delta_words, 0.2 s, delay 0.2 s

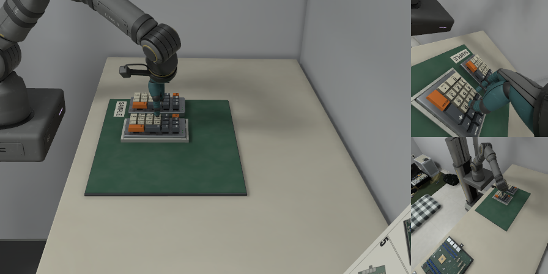R -96 545 1124, 0 100 -5, -5 5 100, 13, tips 13 22 104, 13 58 106, 5 36 62. Base. Camera 607, 1 48 88, 100 -3 0

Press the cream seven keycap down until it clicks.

R right 23 up 46 away 44 tipaway 3 open 17t500488500i500511500m500500500
